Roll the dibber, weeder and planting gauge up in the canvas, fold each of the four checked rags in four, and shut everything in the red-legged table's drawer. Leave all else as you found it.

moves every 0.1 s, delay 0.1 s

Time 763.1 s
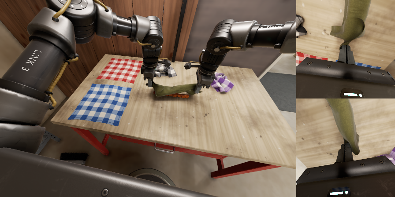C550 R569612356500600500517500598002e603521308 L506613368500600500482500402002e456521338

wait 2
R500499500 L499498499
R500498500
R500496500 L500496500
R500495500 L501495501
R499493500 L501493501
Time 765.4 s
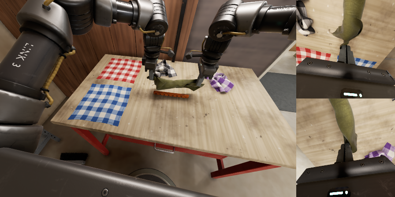C550 R568600357500600500517500598002e600514307 L508600369500600500482500402002e458514334

R500497500 L500497501
hold
L500499500
R500500500
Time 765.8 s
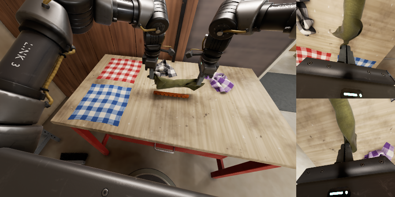C550 R567599357500600500517500598002e599513306 L508599369500600500482500402002e459513334

hold
hold
hold
hold
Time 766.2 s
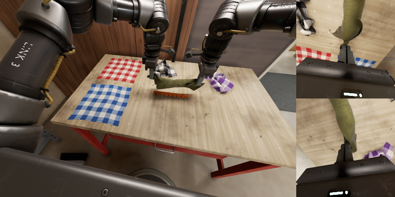C550 R567599357500600500517500598002e599513307 L508599369500600500482500402002e459513334

hold
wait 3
R500498501500500501500 L500500500
R499497502e500497498 L500501501500500499500
R499495503501500502500e500495498 L501502503500500498500
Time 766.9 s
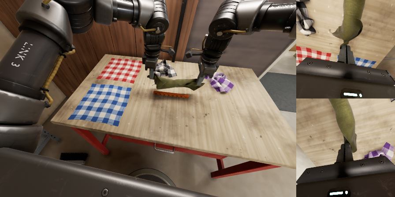C550 R567598358500600500517500598002e599513306 L508599369500600500482500402002e458514334

R498493505502500503500 L501503505501500497500
R497490507502500503500 L502504506501500497500
R497490508502500503500 L503505507501500496500
R496490508503500504500 L503505507501500496500
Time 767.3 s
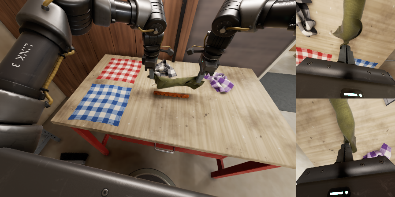C550 R567595360496600502517498598002e600511306 L509601372504600501482502402002e457516335

R496489508503500504500 L502505507501500496500
R497489508503500504500 L502505508501500496500
R497489508503500504500 L502504508501500496500
R496489508503500504500 L502504507502500496500
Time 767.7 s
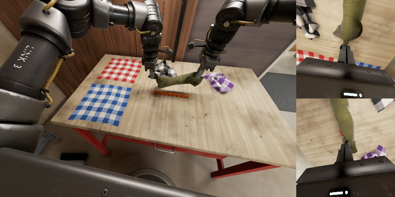C550 R565591364491599506518495598002e601511305 L510603375509600502483504402002e454518337

R496489508502500504500 L502505507502500496500
R497489508502500504500 L502505507501500496500
R497489508503500504500 L502505507501500496500
R496489508503500504500 L502505507501500497500
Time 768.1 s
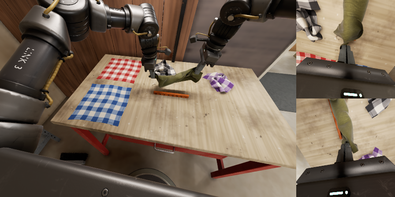C550 R564587367485598510518493598002e602510304 L511605378515599504483507402002e452521338

R495489507503500504500 L502504506501500497500
R494489506502500504500 L502504504501500496500
R493489504502500504500 L502504502501500496500
R491489504502500504500 L501504502501500497500
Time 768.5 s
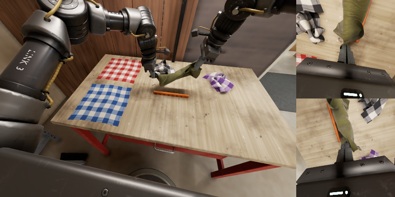C550 R562582370479597513518491598002e602509303 L512607380520598506483509402002e449523339

R491489503502500504500 L501503502500500497500
R491489503502500504500 L502504501500500497500
R491490503502500504500 L502504500500500497500
R491490503503500504500 L501504500
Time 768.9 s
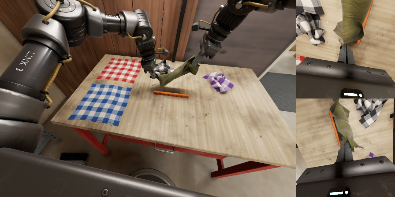C550 R558578371474595516519489598002e603509303 L512609381524597506484510402002e447525340

R491489503503500504500 L501503501501500497500
R492489503502500504500 L502503501501500497500
R491489503502500505500 L502504501500500497500
R491490503502500505500 L501504501500500497500
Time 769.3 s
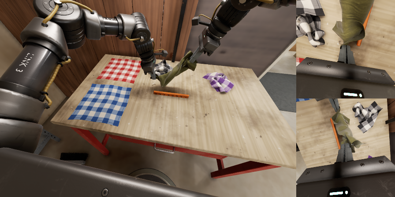C550 R554574373469593519520487597002e604509302 L513610381527596507484511402002e445527341

R491490503502500504500 L501504501500500497500
R491489503502500504500 L501504501501500497500
R491489503502500504500 L501504501501500497500
R492489503502500504500 L501503501
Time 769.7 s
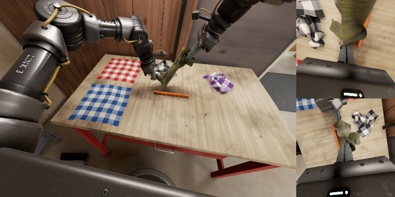C550 R551570374463591521521486597002e605509302 L514612382531595507484513402002e442529341

R491489503503500504500 L502503501500500498500
R492490502502500504500 L502503501500500497500
R494492502502500503500 L501503500
R495494501501500502500 L500502500e499500500
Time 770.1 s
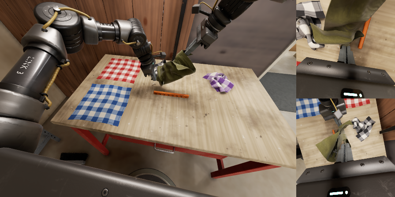C550 R547566375458588524521484596002e605509302 L514613382535593507485513402002e440531342

R497496501501500501500 L500502500500500499500e499497499
R499497500 Le499500500
hold
hold
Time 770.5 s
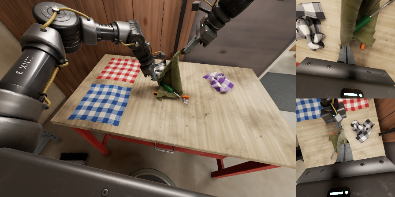C550 R546564376457587525521483596002e605509302 L515614382536593507485513402002e440531342

hold
hold
hold
hold
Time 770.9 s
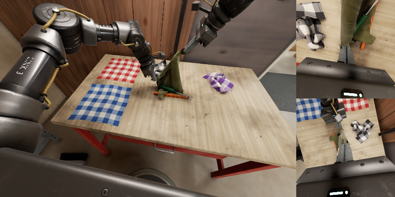C550 R546565376457587525521483596002e605509302 L514614382536593507485513402002e440531342

hold
hold
hold
hold
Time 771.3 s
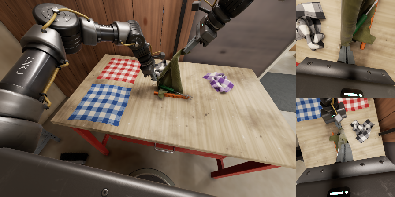C550 R546565375457587525521483596002e605509302 L514614382536593507485513402002e440531342

hold
hold
hold
hold
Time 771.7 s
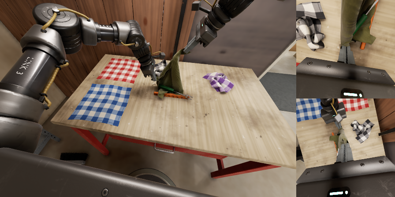C550 R546565376457587525521483596002e605509302 L514614382536593507485513402002e440531342

hold
hold
hold
hold
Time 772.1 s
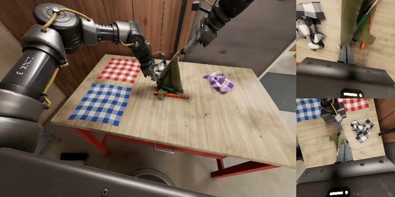C550 R546565375457587525521483596002e605509302 L514614382536593507485513402002e440531342

hold
hold
hold
hold
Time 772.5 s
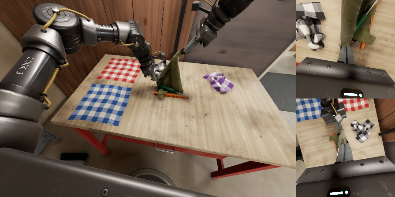C550 R546565375457587525521483596002e605509302 L514614382536593507485513402002e440531342

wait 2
L500499500
R502498500 L500496501501499501500
R505497500501500499500 L500493502502499501500
R507496501501501498500 L500490502502500501500
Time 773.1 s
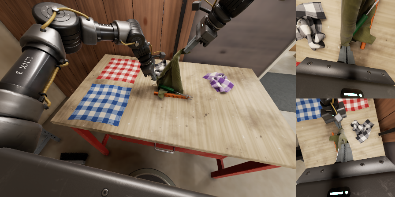C550 R547564376458587525521483596002e605508301 L514612382535593509486514402002e440530341

R509496501502501497500 L500487503502500501500
R509495501502501497500 L499484504502500502500
R510495501501501497500e499491495 L499483504503499502500
R510495501501501497500 L500483504
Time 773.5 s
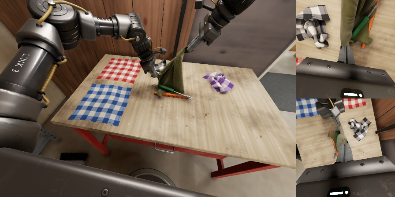C550 R551562376462588528522480595002e605506300 L514606384533594512486517403002e441526340

R510495501502501496500 L500483504503499501500
R510495502502501496500 L500484504503500502500
R510496501502501496500 L500484504503500502500
R510496501501501497500 L500483505502499501500
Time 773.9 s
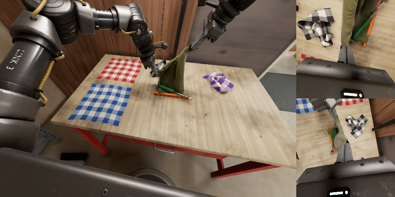C550 R555560377467589530522476595002e605503298 L514600386531594516486521403002e443521339

R510495501501501497500 L500483504502499501500
R509495501502501496500 L499484503503499502500
R508495501502500496500 L499483502503500502500
R508495500502500496500 L499483501503500502500e504485494
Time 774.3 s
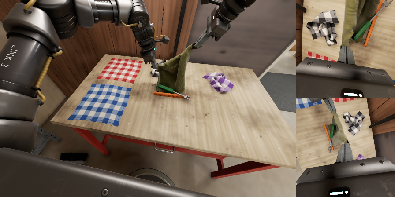C550 R559559377471590532522473594002e605501297 L514593387529594519486524404002e444517337

R508495499501501496500 L499483501503499502500
R507494498501501496500 L499484501503499502500
R506494498501501496500 L498483500503499502500
R506494499501501496500 L498483500503499503500
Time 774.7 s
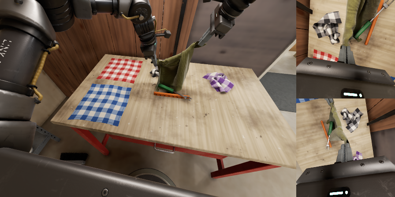C550 R562556377477591534521470593002e604499296 L513586388526594523487527405002e445511335

R506495498501501496500 L498482500503499503500
R506494498501501496500 L499483500503500503500
R506494498502501496500 L499483500503500502500
R506494498502501496500 L498484499503499502500
